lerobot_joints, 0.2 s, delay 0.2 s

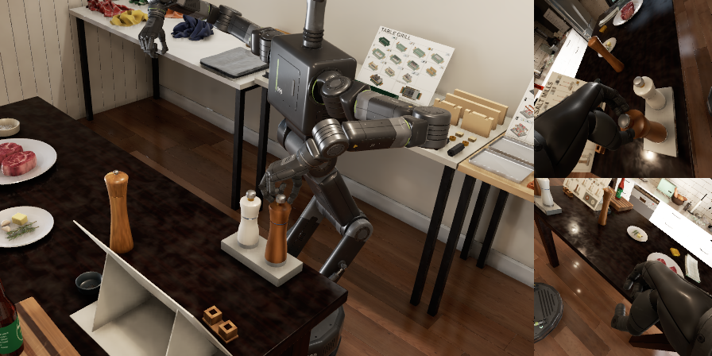R joints 86 86 -64 96 120 -84 -20, 371 -399 302, -16 19 -97, 76 64 0, 15, tips 17 26 107, 18 68 107, 6 44 74, -10 40 66, -21 39 60. L joints 64 107 -59 107 122 -64 -40, 319 472 236, 0 0 -100, -79 62 0, 31, tips 15 -24 124, 24 -70 125, 6 -69 125, -10 -40 66, -22 -40 59. Torso joints 384. Base. Camera 941 1566 1056, -40 -76 -52, -90 43 7
{"right_j1.pos": 86.4, "right_j2.pos": 85.5, "right_j3.pos": -64.0, "right_j4.pos": 96.0, "right_j5.pos": 120.5, "right_j6.pos": -84.1, "right_j7.pos": -20.2, "right_grip.pos": 16, "right_thumb_x.pos": 17.1, "right_thumb_y.pos": 25.7, "right_thumb_z.pos": 106.8, "right_index_x.pos": 17.6, "right_index_y.pos": 68.0, "right_index_z.pos": 107.4, "right_middle_x.pos": 6.4, "right_middle_y.pos": 43.7, "right_middle_z.pos": 74.0, "right_ring_x.pos": -9.7, "right_ring_y.pos": 40.3, "right_ring_z.pos": 66.2, "right_little_x.pos": -21.5, "right_little_y.pos": 39.3, "right_little_z.pos": 59.8, "left_j1.pos": 63.7, "left_j2.pos": 106.8, "left_j3.pos": -58.7, "left_j4.pos": 107.0, "left_j5.pos": 121.7, "left_j6.pos": -63.9, "left_j7.pos": -40.3, "left_grip.pos": 32, "left_thumb_x.pos": 15.1, "left_thumb_y.pos": -23.6, "left_thumb_z.pos": 124.3, "left_index_x.pos": 23.9, "left_index_y.pos": -70.1, "left_index_z.pos": 125.0, "left_middle_x.pos": 6.1, "left_middle_y.pos": -69.4, "left_middle_z.pos": 125.2, "left_ring_x.pos": -10.1, "left_ring_y.pos": -40.3, "left_ring_z.pos": 65.5, "left_little_x.pos": -21.6, "left_little_y.pos": -39.6, "left_little_z.pos": 59.0, "t1.pos": 384.2, "forward.pos": 0.0, "left.pos": 0.0, "turn_left.pos": 0.0}

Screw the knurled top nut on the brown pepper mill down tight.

{"right_j1.pos": 86.4, "right_j2.pos": 85.5, "right_j3.pos": -64.0, "right_j4.pos": 96.0, "right_j5.pos": 120.5, "right_j6.pos": -84.1, "right_j7.pos": -20.2, "right_grip.pos": 16, "right_thumb_x.pos": 17.2, "right_thumb_y.pos": 25.7, "right_thumb_z.pos": 106.9, "right_index_x.pos": 17.6, "right_index_y.pos": 68.1, "right_index_z.pos": 107.4, "right_middle_x.pos": 6.4, "right_middle_y.pos": 43.8, "right_middle_z.pos": 73.8, "right_ring_x.pos": -9.6, "right_ring_y.pos": 40.3, "right_ring_z.pos": 66.3, "right_little_x.pos": -21.2, "right_little_y.pos": 39.4, "right_little_z.pos": 59.4, "left_j1.pos": 51.5, "left_j2.pos": 116.3, "left_j3.pos": -51.2, "left_j4.pos": 122.8, "left_j5.pos": 94.6, "left_j6.pos": -48.1, "left_j7.pos": 18.0, "left_grip.pos": 33, "left_thumb_x.pos": 15.2, "left_thumb_y.pos": -23.1, "left_thumb_z.pos": 124.4, "left_index_x.pos": 23.4, "left_index_y.pos": -70.4, "left_index_z.pos": 125.0, "left_middle_x.pos": 5.8, "left_middle_y.pos": -70.3, "left_middle_z.pos": 125.2, "left_ring_x.pos": -10.1, "left_ring_y.pos": -40.4, "left_ring_z.pos": 66.0, "left_little_x.pos": -21.1, "left_little_y.pos": -39.6, "left_little_z.pos": 58.3, "t1.pos": 384.3, "forward.pos": -0.1, "left.pos": -0.1, "turn_left.pos": 0.0}
